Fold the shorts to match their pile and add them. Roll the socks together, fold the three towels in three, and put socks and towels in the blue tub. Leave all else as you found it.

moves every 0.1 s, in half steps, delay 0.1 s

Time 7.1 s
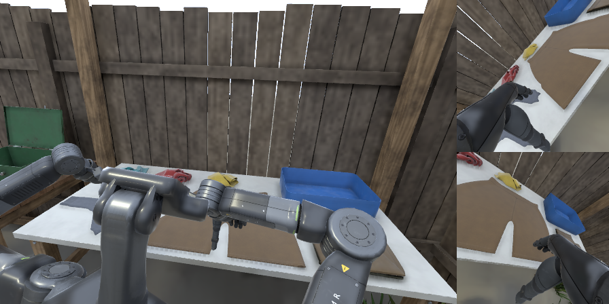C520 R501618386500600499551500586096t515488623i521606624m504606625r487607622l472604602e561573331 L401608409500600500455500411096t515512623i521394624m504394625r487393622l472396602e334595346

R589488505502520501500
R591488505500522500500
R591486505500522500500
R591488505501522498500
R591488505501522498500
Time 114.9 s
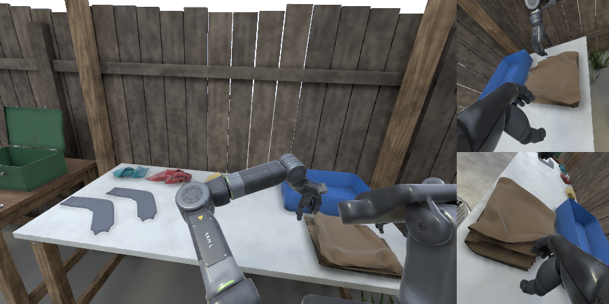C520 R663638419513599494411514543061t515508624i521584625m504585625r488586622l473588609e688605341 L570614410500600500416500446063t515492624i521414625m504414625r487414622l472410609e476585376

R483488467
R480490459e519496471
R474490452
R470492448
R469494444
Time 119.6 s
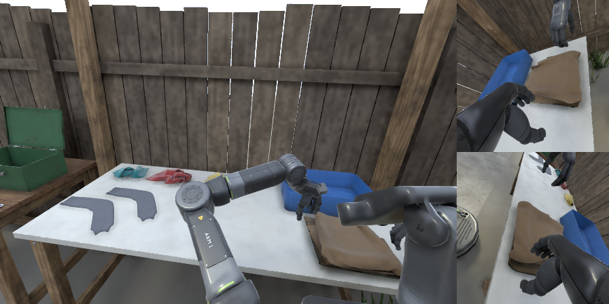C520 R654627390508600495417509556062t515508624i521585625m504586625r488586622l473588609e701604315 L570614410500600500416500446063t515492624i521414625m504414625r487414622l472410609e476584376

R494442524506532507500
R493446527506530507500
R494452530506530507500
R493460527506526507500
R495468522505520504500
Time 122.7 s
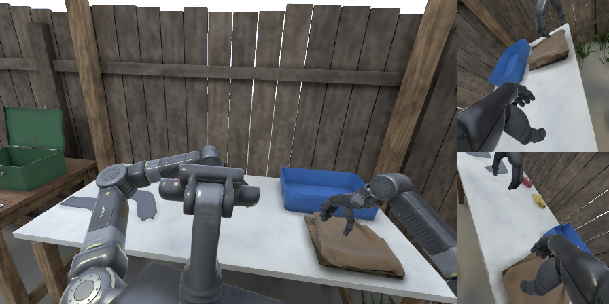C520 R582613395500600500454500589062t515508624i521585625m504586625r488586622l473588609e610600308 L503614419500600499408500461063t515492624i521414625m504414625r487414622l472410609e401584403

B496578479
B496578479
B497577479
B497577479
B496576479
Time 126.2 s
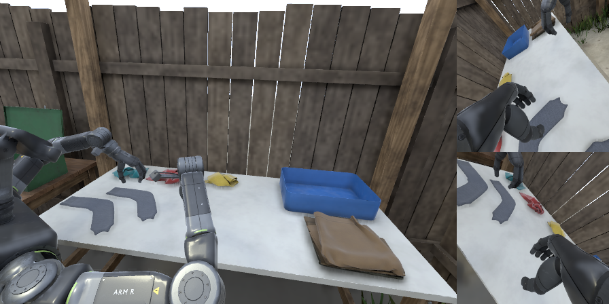C520 R456613415500600500478500598046t516518624i521578626m504580625r488580622l473582609e486597327 L387614460501600500403501477046t515481624i521422625m504420625r488420622l473419611e285588461

R395504519t499495501i500502500m500499500 L398504522500484500500t500505501i500498500m500501500
R396508520 L399508523499484502500
R399508519 L402506522499484502500m500499501
R404510518 L405508521499484502500t500503500
R407510515e480476568 L408508518500484500500
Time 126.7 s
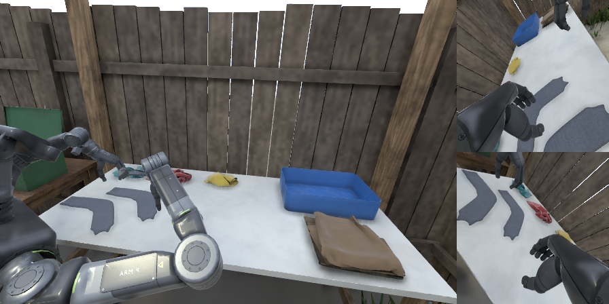C520 R433615420500600500478500598049t515515625i521579626m504579625r488580622l473582609e484594339 L364616466501600500407500464049t515485625i521421625m504421625r488420622l473419609e267594454

R407512515e478476569 L411510517500484500500
R410512514500500500500e473474569 L413512516502484501500
R414514514 L416512515501484503500
R417516511 L418514514499484502500
R418518509 L421514513499484502500
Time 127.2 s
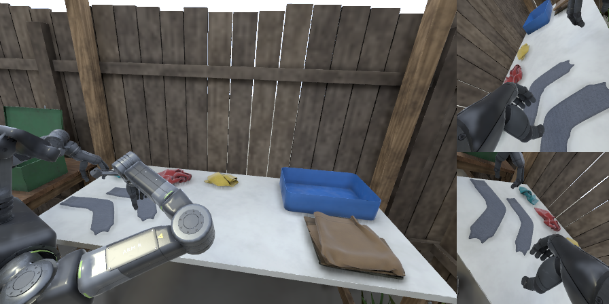C520 R408619425501600500478500598049t515515625i521579626m504579625r488580622l473582609e476587359 L339620471500600500413500450050t515486625i521421625m504421626r488420622l473419609e247603439

R420518510 L422516511500484500500
R423520509 L424516510500484500500
R423522507 L425520508500484500500
R428532507 L430530508502484501500e467528445
R430542508e452500558 L430542506502484501500e469532435
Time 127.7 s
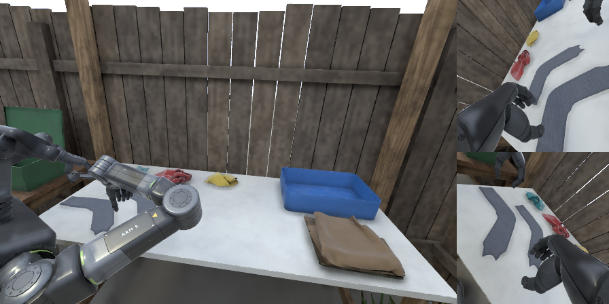C520 R388624428501600500478500598049t515515625i521579626m504579625r488580622l473582609e465585376 L320625474501600500421501439050t515486625i521421625m504421626r488420622l473419609e237609424

R434558507 L434558507502486501500e470532436
R435566505502500501500 L437566506500486500500
R442576504 L442574504500488500500
R448572504504500502500 L451570503502488501500
R460560503 L462558502502490501500
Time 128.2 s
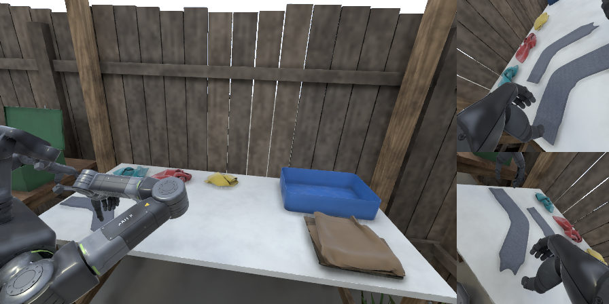C520 R371641430500600500478500598049t515515625i521579626m504579625r488580622l473582609e454591390 L303641477501600500429501429050t515486625i521421625m504421626r488420622l472419609e231615408

R471544501 L471542501500492500500
R487522499 L485522500
R496508498
hold
hold
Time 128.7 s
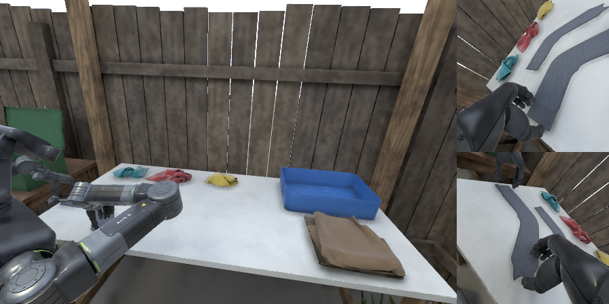C520 R366649431500600501478499598049t515515625i521579626m504579625r488580622l473582609e450594393 L299649477501600500433501426050t515486625i521421625m504421626r488420622l472419609e230615403

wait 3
R503498497 L503496497
hold
R503498497
hold
hold
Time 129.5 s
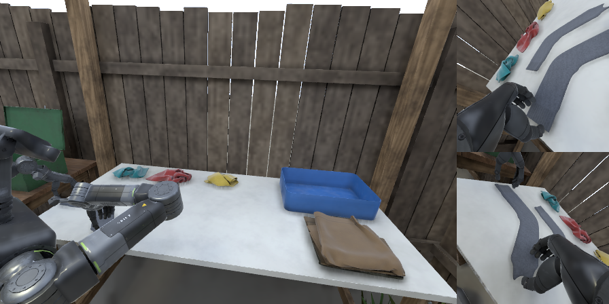C520 R367649431500600501478499598049t515515625i521579626m504579625r488580622l473582609e451594393 L299649477501600500432501426050t515486625i521421625m504421626r488420622l472419609e230615404

hold
R501500498 L502500496
R500504500 L503504497
R500512500 L503510497
R499516502 L505514498
R499516502e494504504 L506516496e500508496
R499516502 L506516496
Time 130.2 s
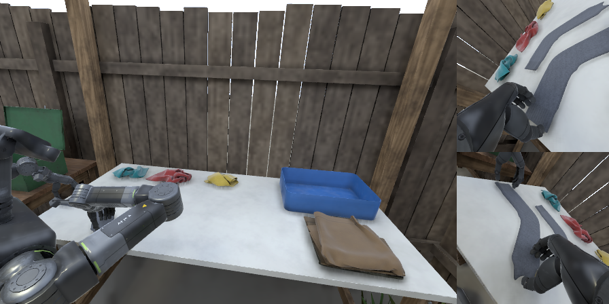C520 R366652431500600501478499598049t515515625i521579626m504579625r488580622l473582609e450596394 L300652477501600500433501426050t515486625i521421625m504421626r488420622l472419609e230616404

R499516502 L506516496
R499518502 L505516498
R500514500 L505512498
R500508500 L503508497
Rm500501500 L502504496
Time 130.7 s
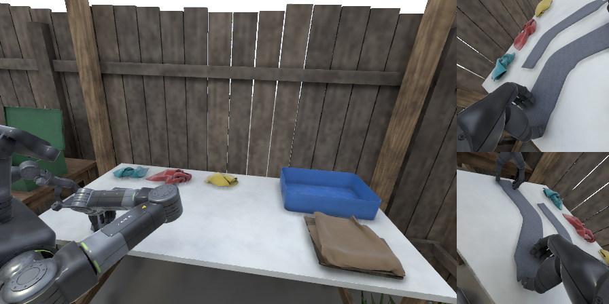C520 R366656432500600501478499598049t515515625i521579625m504579625r488580622l473582609e450598394 L301656477501600501433501426050t515486624i521421625m504421625r488420622l472419609e230616404

R501504498t501500499 L499504497500500500500m500499500
hold
Lt501499500
R501502498 L501504498
Rt500505500i500495500m500496500r500495500l500494500 Lt501495500i500505500m500505500r500505500l500505500
R500502500
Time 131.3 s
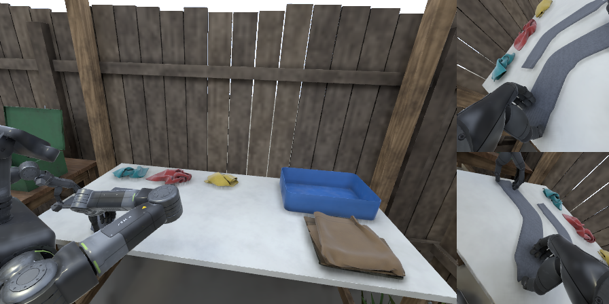C520 R366656432500600502478498598049t515515624i521579625m504579625r488580622l473582609e450598394 L301656477501600501433501426050t514486624i521420625m504421625r488420622l472419609e230616403

R499502502i500495500m500496500r500495500l500494500 L502504501i500505500m500505500r500505500l500505500
R499502502t500504500i500495500m500496500r500495500l500494500 Lt500495500i500505500m500505500r500505500l500505500
R501502503i500495500m500496500r500494500l500494500 L502504501i500505500m500505500r500505500l500505500
Rt500503500i500495500m500496500r500494500l500495500 L503504499t500496500i500505500m500504500r500505500l500505500
R502502501t500503501i500495500m500496501r500494500l500495500 L502504501t501495500i500505500m500504500r500505500l500505500
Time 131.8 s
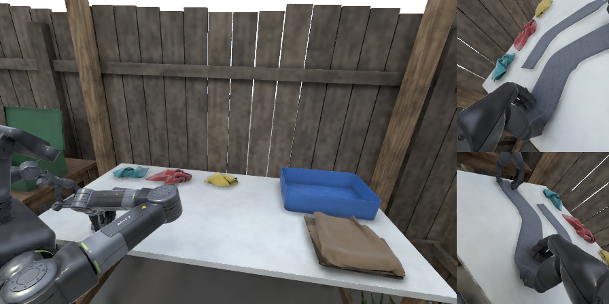C520 R366656433500600502478498598036t515521624i521572625m504572625r488570622l472571609e450598395 L301656477501600501433501426037t514481624i521428625m504429625r488429622l472427609e230616404

R499502502t500503501i500495500m500496501r500494500l500495500 L503504499i500505500m500504500r500505500l500505500
R499502502t500504500i500494500m500496500r500494500l500495500 L502504501t501495500i500505500m500504500r500505500l500505500
R499504502t500506500i500494500m500495500r500494500l500495500 Lt500495500i500505500m500504500r500505500l500505500
R501504503t500507500i500494500m500495500r500494500l500495500 L502504501t500495500i500505500m500504500r500505500l500505500
Rt499506500i500494500m500495500r500494500l500495500 Lt500495500i500505500m500504500r500505500l500505500
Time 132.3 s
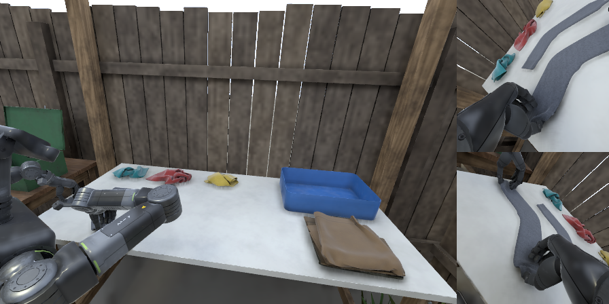C520 R365656435500600502478498598024t516526625i521565626m504566625r488561622l472563609e449599395 L302656478501600501433502426026t515476624i521435625m504435625r488437622l472435609e230615405

R500504500t499506500i500494500m500495500r500494500l500495500 L503504499t500494500i500505500m500504500r500505500l500505500
R499504502t500507500i500494500m500495500r500494500l500495500 L503504499t501494500i500505500m500504500r500505500l500505500
R499504502t500506500i500494500m500495500r500494500l500495500 Lt501494500i500506500m500504500r500505500l500505500
R501504503t500507499i500494499m500495500r500494499l501495500 L502504501t500494500i500506500m500504500r500505500l501506500
Rt500507499i500493499m500495500r500494499l501495500 Lt500495500i500506500m500504501r500505500l501506500
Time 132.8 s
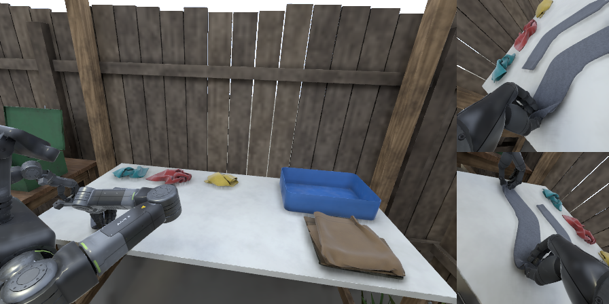C520 R365656436500600502478498598008t515535625i521557626m504558625r488552622l472556609e449599395 L302656478501600501433502426011t515468625i521443626m504441625r488444622l472443609e230615406

R502504501t500507500i500494500m500495500l500495500 L503506499t500494500i500506500m500504501r500505500l500506500
R500504500i500495500m500495500l500496500 Lt500494500i500506499m500505500r500506500l500505500
Rt500505499i500493498m500494499l500497500 L501506498t500494500i500507499m500506500
Rt500503498m500494499 Lt500492499m500506499
Ri500497499m500494499 Lt500497499m500506500
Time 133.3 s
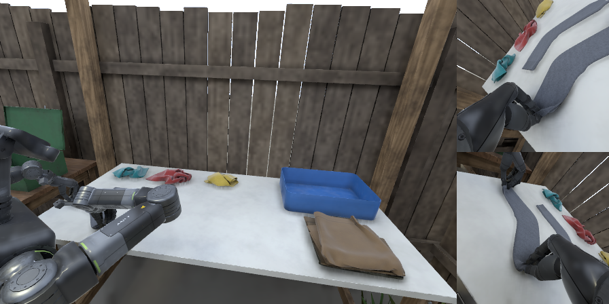C520 R365656436500600502478498598001t515537626i521552626m504553626r488547621l472549609e449599395 L303655479501600501432502426001t515464626i521448626m504448626r487452622l472451609e230615406

Rt500512497i499495499m500498499 Lt501488496i499506498m500503498
Rt502527490i499488495m500496497 Lt503473490i498513495m500506496
Rt504539482i498482491m501493495 Lt505461482i498520491m501509495
Rt505542479i498479490m501490495 Lt506458478i498522489m501511494
Rt505542478 Lt506459479
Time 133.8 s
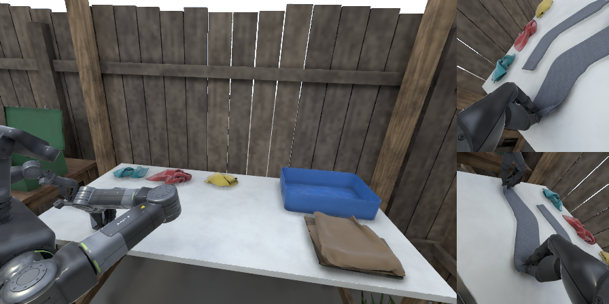C520 R365656436500600502478498598000t515538625i522551626m504550625r488547621l472549609e448599395 L303655479501600501432502426000t514463625i520449626m504448626r488453622l472451609e230615406

hold
Ri498478489
R503502499 L501504498
R504490502 L502492501500500500500
R505476504 L505478504501500498500
R507458509502500501500 L511458511503500497500
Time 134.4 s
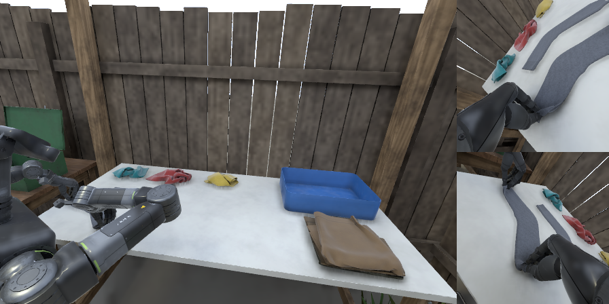C520 R365654437500600501478499598000t515539625i521552626m504551625r488547621l472549609e449598395 L303654479501600501432502426000t515462625i521448626m504448626r488453622l472451609e230615407

R511446511504502502500e504466491 L515442515
R514438514506502502500 L519436517503502497500
R516438518506502500500 L522436520503502497500
R519444521506502500500 L525442523503502497500
R521450522 L529450525503502497500
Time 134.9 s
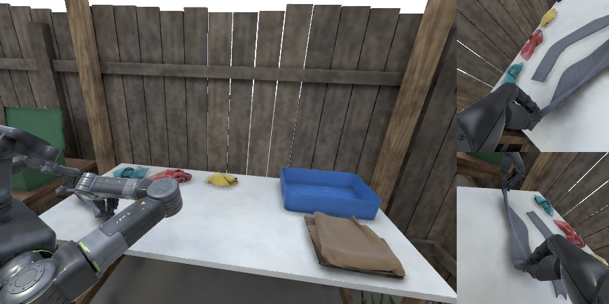C520 R368641441499600505479495598000t515540625i521552626m504551625r488547621l472549609e451591393 L307641484504600504432505427000t515462625i521448626m504448626r488453622l472451609e232613413

R527454524504500502500 L532454528504502495500
R530456526506500502500 L535458530506500496500
R538462529507502503500 L543460533506500496500
R542464530506502500500e518490482 L546464534
R549466533506502500500e519490480 L551464539504502495500
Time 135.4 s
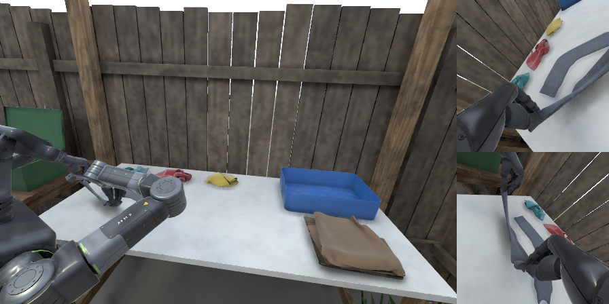C520 R377630449498599510481490598000t515540625i521552626m504551625r488547621l472549609e456588387 L317630493507599507431510428000t515462625i521448626m504448626r488453622l472451609e239609427

R551468534506500500500 L553468539
R553472535506500502500 L555472540506500496500
R554474538506502502500 L557476541506500496500
R554480538506502500500 L555480540506500496500
R554486538506502500500 L555486540504502495500e538480544
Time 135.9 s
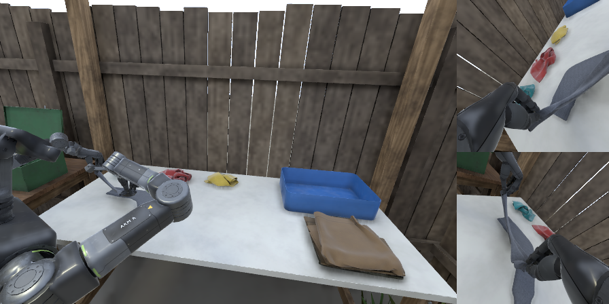C520 R390623459497599515481485597000t515540625i521552626m504551625r488547621l472549609e461588383 L331623504511599511431515429000t515462625i521448626m504448626r488453622l472451609e248604440

R553492535506502500500 L555492540e540480540
R553496535 L554494538503500497500e540480538
R550498536504500502500 L554498538
R550498536e506510496 L553498539505500498500
R550500536e503508499 L556500538
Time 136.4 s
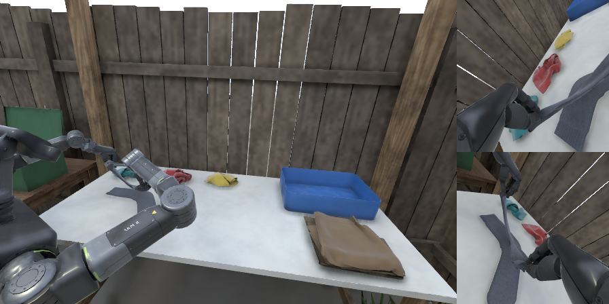C520 R403623469496598518482482597000t515540625i521552626m504551625r488547621l472549609e464592380 L345623515513598513431518430000t515462625i521448626m504448626r488453622l472451609e259599449

R550502536503502499500e502510501 L554502538503502499500
R552506537504502500500e504516502 L556506538
R554506538 L555506540503502499500
R550508536 L554506536503500497500
R543508531502502501500 L548508531503500497500
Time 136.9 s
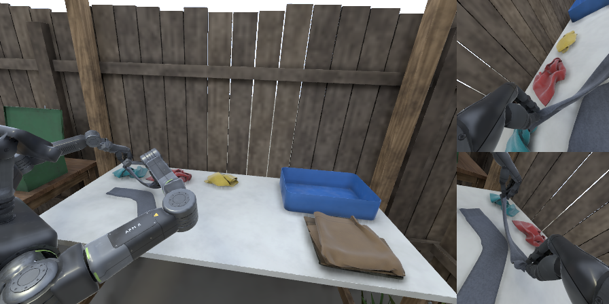C520 R415624478497598519483480597000t515540625i521552626m504551625r488547621l472549609e465594380 L357624524514598514430519431000t515462625i521448626m504448626r488453622l472451609e269597456

R535508525 L539508525
R527506518 L529506519
R516504509 L516502509
hold
R502498496503500499500
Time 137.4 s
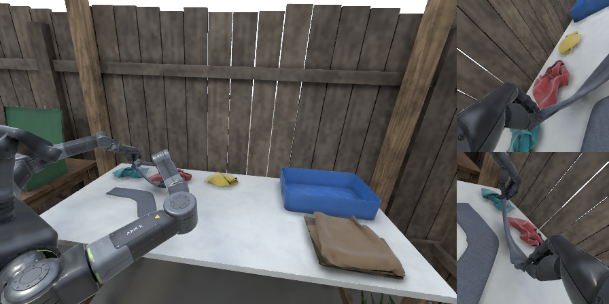C520 R422626484496598520484480597000t515540625i521552626m504551625r488547621l472549609e464597382 L365627530515598514430520431000t515462625i521448626m504448626r488453622l472451609e278598461

hold
R502498496
hold
hold
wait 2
R495498491 L495498491
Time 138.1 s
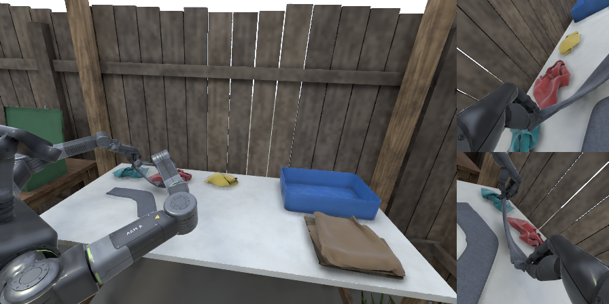C520 R422626484497598521484479596000t515540625i521552626m504551625r488547621l472549609e465597381 L365626530515598515430521431000t515462625i521448626m504448626r488453622l472451609e278598461

R489500485498500499500 L489500485
R482504475 L484502476499500502500
R477506471497500501500 L480506470
R476510468497500501500e506496492 L477510467497500501500
R477514467 L476514468
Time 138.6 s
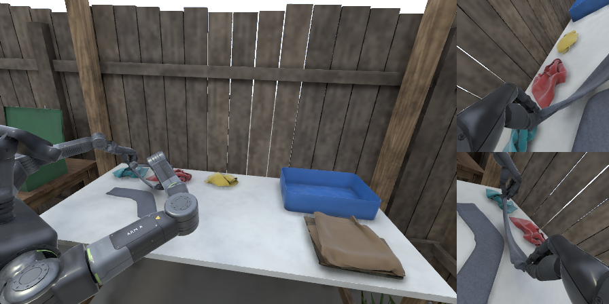C520 R418628479497598519483480597000t515540625i521552626m504551625r488547621l472549609e466597380 L361628525514598514430520431000t515462625i521448626m504448626r488453622l472451609e274598459

R476516468498500499500 L478514469497500503500
R478520469496500500500 L478518469
R480518474496500500500 L482520471497502503500
R482520475494500500500 L480522474497500503500
R482526475494500500500 L483524478496500505500
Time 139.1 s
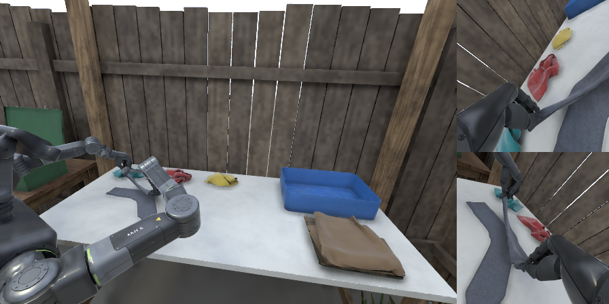C520 R412633472497599517484483597000t515540625i521552626m504551625r488547621l472549609e467597379 L356633518512599512430517431000t515462625i521448626m504448626r488453622l472451609e267600455

R483530478492500499500 L485528479495500507500
R485534479492500499500 L487532479493500506500
R486534481492500499500 L487534479493500506500e490502494
R486536481492500499500 L489534480493500506500
R487534484493500497500e494506508 L490532483495500507500
